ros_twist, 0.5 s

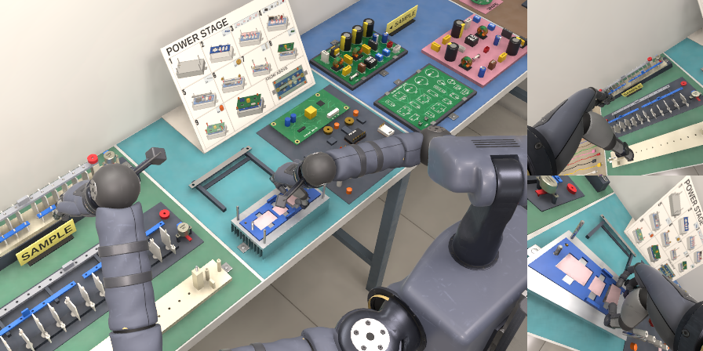R 533 -58 52, -5 -19 -98, 100 3 -6, 21, tips 16 22 107, 17 71 107, 7 45 65, -10 41 58, -22 41 52. L 540 420 353, 0 0 -100, -99 -17 0, 96, tips 15 12 123, 21 -106 124, 4 -106 125, -13 -107 122, -28 -104 102. Base. Camera -208 688 1333, 49 -44 -75, -65 -76 1

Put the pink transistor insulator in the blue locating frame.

right_twist: {linear: {x: 0.000, y: -0.004, z: -0.015}, angular: {x: 0.10, y: 0.01, z: -0.06}}
right_gripper: {position: 0.005}
right_thumb: {thumb_x: 0.000, thumb_y: 0.000, thumb_z: 0.000}
right_index: {index_x: 0.000, index_y: 0.000, index_z: 0.000}
right_middle: {middle_x: 0.000, middle_y: 0.000, middle_z: 0.000}
right_ring: {ring_x: 0.000, ring_y: 0.000, ring_z: 0.000}
right_little: {little_x: 0.000, little_y: 0.000, little_z: 0.000}
left_twist: {linear: {x: 0.000, y: 0.000, z: 0.000}, angular: {x: 0.00, y: 0.00, z: 0.00}}
left_gripper: {position: 0.096}
left_thumb: {thumb_x: 0.000, thumb_y: 0.000, thumb_z: 0.000}
left_index: {index_x: 0.000, index_y: 0.000, index_z: 0.000}
left_middle: {middle_x: 0.000, middle_y: 0.000, middle_z: 0.000}
left_ring: {ring_x: 0.000, ring_y: 0.000, ring_z: 0.000}
left_little: {little_x: 0.000, little_y: 0.000, little_z: 0.000}
cmd_vel: {linear: {x: 0.000, y: 0.000}, angular: {z: 0.000}}
